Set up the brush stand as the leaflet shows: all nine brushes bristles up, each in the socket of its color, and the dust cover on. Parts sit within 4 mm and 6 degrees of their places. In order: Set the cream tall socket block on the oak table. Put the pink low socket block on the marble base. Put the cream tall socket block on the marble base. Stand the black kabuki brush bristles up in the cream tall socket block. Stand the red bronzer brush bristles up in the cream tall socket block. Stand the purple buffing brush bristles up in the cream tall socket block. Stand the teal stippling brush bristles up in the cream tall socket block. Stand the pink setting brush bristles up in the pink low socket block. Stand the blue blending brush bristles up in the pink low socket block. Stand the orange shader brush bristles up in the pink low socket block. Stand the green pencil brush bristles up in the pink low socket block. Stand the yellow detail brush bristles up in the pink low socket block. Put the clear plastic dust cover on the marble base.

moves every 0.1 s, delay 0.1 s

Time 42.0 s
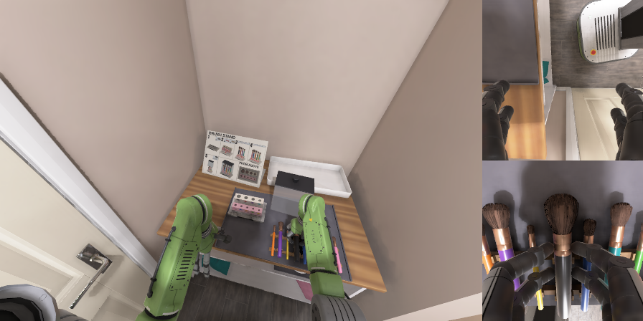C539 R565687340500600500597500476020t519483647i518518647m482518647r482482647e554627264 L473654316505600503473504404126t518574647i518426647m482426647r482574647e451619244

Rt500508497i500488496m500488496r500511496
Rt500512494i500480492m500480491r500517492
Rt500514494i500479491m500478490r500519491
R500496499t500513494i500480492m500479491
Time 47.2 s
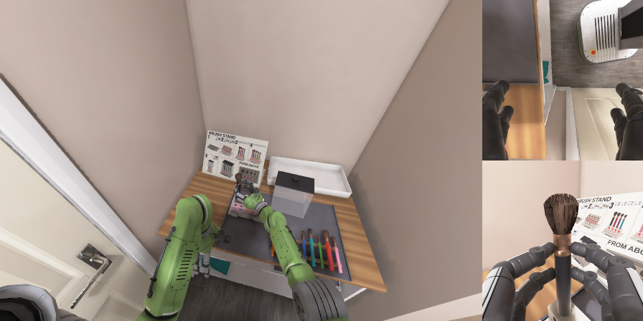C539 R499657393441500580580500559016t519484646i518517646m482517646r482484646e545627272 L473654315505600503473504404126t518574647i518426647m482426647r482574647e451619244

R500517499
R500517499
R501514499
R501510499
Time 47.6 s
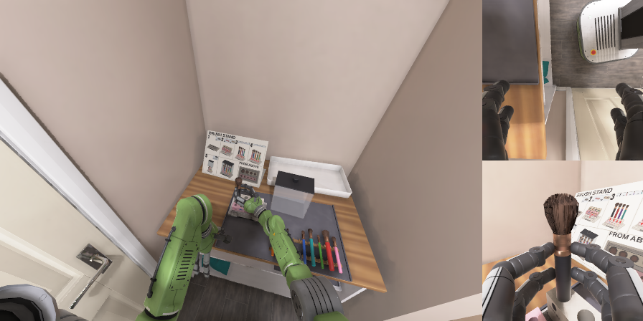C539 R499664393441499580580500559016t519484646i518517646m482517646r482484646e545630274 L473654315505600503473504404126t518574647i518426647m482426647r482574647e451619244

R500506499
R500502499
hold
Ri500482493
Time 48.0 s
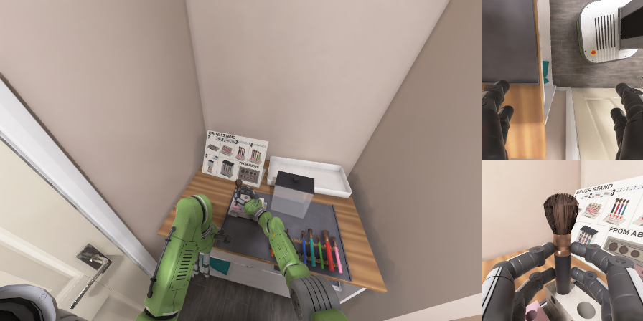C539 R499666393441500581581500559016t519484646i518517646m482516646r482484646e545631275 L473654315505600503473504404126t518574647i518426647m482426647r482574647e451619244

hold
Rt500510496i500486495m500485494r500514494
Rt500503499i500495499m500495499r500505499
Rt500499500i500501500m500501500r500499500
Rt500499500i500501500r500499500
Rt500498500i500502500m500502500r500498500
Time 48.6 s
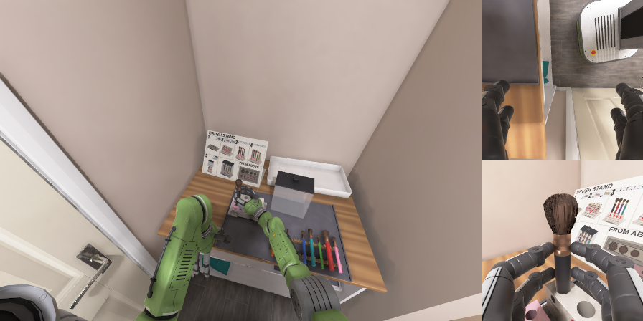C539 R499666393441500581581500559021t519482647i518519646m482519647r482482647e545631275 L473654315505600503473504404126t518574647i518426647m482426647r482574647e451619244

Rt500498500i500502500m500502500r500498500
Rt500497500i500503500m500503500r500498500
Ri500502500m500502500r500498500
Ri500501500r500498500
Rt500499500
R501499498
R504499493
R510498487499500500500i500501500
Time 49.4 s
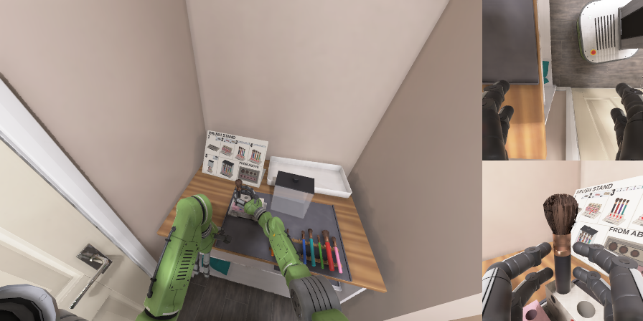C539 R499666393441500581581500559026t519479647i518521646m482521647r482479647e546631273 L473655315505600503473504404126t518574647i518426647m482426647r482574647e451619244

R518494482495500499500
R525488479490501497500
R528484481485502496500
R528482484482503495500
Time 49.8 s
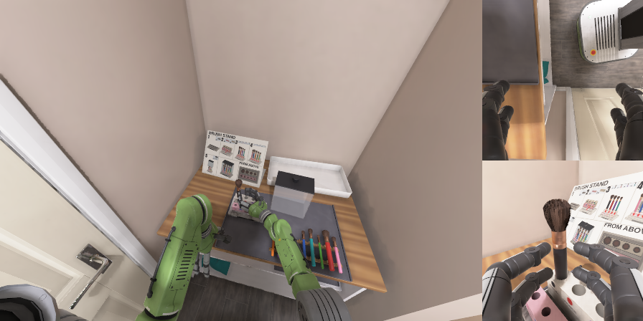C539 R507664385442509581581504558027t519479647i518522646m482521647r482479647e549624263 L473655315505600503473504404126t518574647i518426647m482426647r482574647e451619244

R527482487481504494500e505470482
R526484488481504494500e504487480
R527486489481506494500e503498482
R527488488481507494500
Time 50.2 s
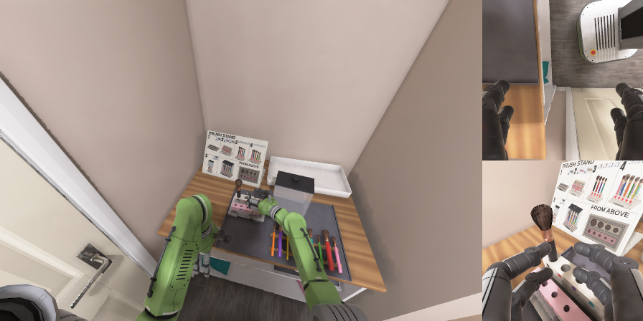C539 R518658380447535578585512552027t519479647i518522646m482521647r482479647e550616256 L473654316505600503473504404126t518574647i518426647m482426647r482574647e451619244

R528490487481508493500
R529492485482508493500
R529495484482508493500
R530497484482509493500
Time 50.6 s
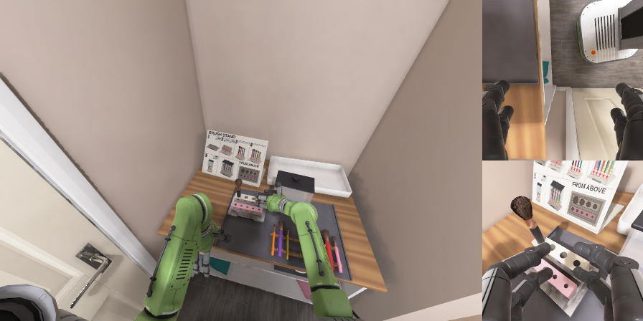C539 R530654374460558571591516539027t519479647i518522646m482521647r482479647e551616253 L473654316505600503473504404126t518574647i518426647m482426647r482574647e451619244

R531498483482510493500
R532500481482510494500
R533503479482510494500
R535505478482510494500
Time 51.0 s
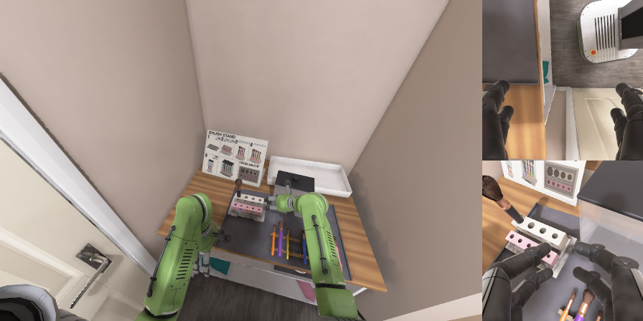C539 R543655367474577559596516522027t519479647i518522646m482521647r482479647e552615254 L473654316505600503473504404126t518574647i518426647m482426647r482574647e451619244

R537507477482510494500
R540509476482511494500
R542513473482511494500
R544515472483511494500
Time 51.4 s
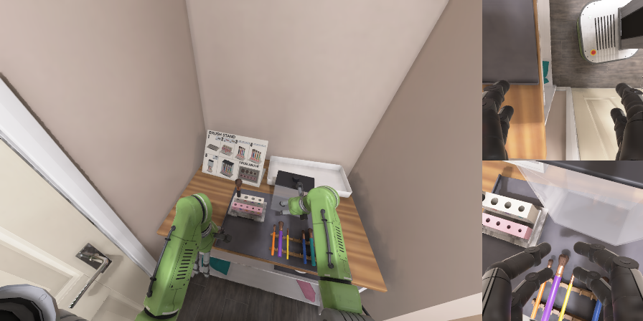C539 R561659355490592538599510502027t519479647i518522646m482521647r482479647e553614256 L473654316505600503473504404126t518574647i518426647m482426647r482574647e451619244

R545517471483510495500
R546518471484510496500
R546520472485509497500
R546522473486508498500
